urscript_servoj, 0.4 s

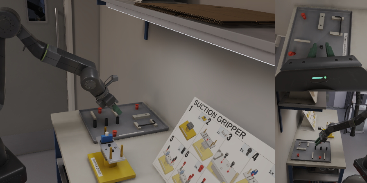R joints 25 25 91 20 29 150, 558 -264 77, 61 -11 -79, -17 -98 0, 30. Torso joints 333. Base. Camera -212 -1095 644, 68 63 -38, 69 -72 6
servoj([0.4433, 0.4361, 1.5828, 0.3467, 0.5023, 2.6215])
rq_move(186)
set_torso([0.333])
set_base([0.000, 0.000, 0.0000])

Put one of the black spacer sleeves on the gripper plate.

servoj([0.4392, 0.4551, 1.5955, 0.3697, 0.4703, 2.6001])
